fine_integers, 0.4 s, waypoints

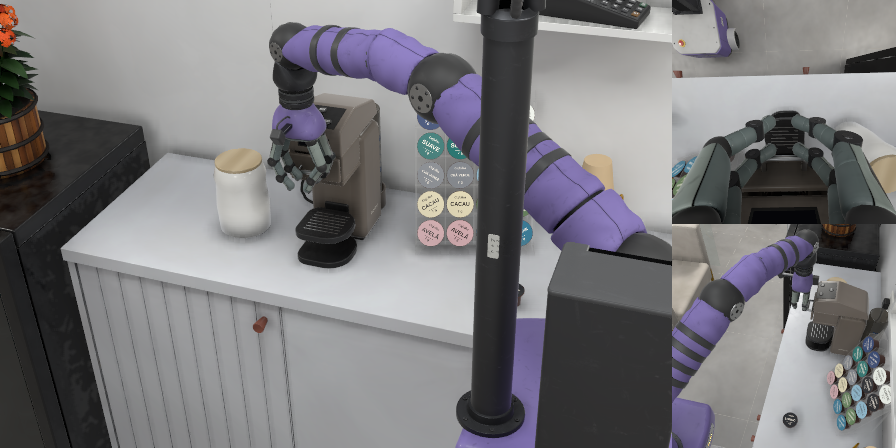R 351 601 214, 0 0 -100, 0 100 0, 17, tips 19 -16 146, 18 17 147, -18 18 147, -18 -18 146. Camera -992 -57 1069, 77 34 -54, 38 -92 -5
35142,60113,21409,2,-31404,18,1701,1873,-1645,14644,1842,1656,14655,-1842,1784,14691,-1842,-1751,14645

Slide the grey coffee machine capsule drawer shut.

34768,60084,21462,2,-31417,4,2509,1873,-2246,14644,1842,2256,14655,-1842,2295,14595,-1842,-2292,14603
